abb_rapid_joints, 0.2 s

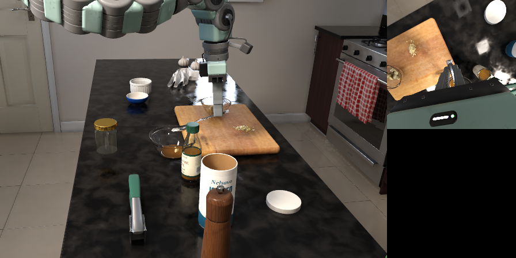R joints -37 6 29 22 53 -34 45, 609 76 1058, 9 -3 -100, -20 -98 1, 14. Torso joints 593. Base. Camera 344 -897 1454, 18 89 -41, 98 -18 4
MoveAbsJ [-36.9,5.9,29.1,21.8,53.1,-34.4,45.0], vmax, fine, tool0;
g_MoveTo 13.7;
Set_torso [592.6];
Set_base [0.0,0.0,0.0];

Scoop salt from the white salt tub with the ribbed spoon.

MoveAbsJ [-33.9,2.0,32.3,27.1,52.3,-31.9,59.8], vmax, fine, tool0;
g_MoveTo 0.0;
